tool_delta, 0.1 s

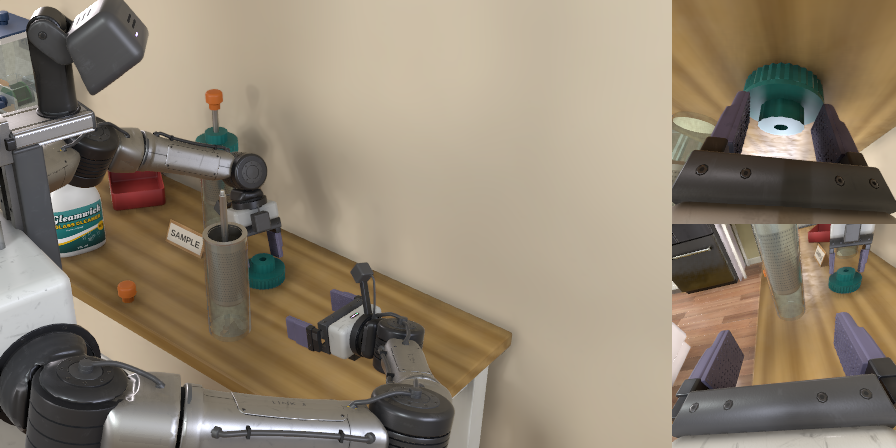R -23 920 1273, -73 14 67, 67 1 74, 94. L -142 1017 1607, 17 95 -28, 85 0 53, 64. Base. Camera 1061, 1 51 86, 100 -1 0

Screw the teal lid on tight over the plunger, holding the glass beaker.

R500500500 L500500500500500500494
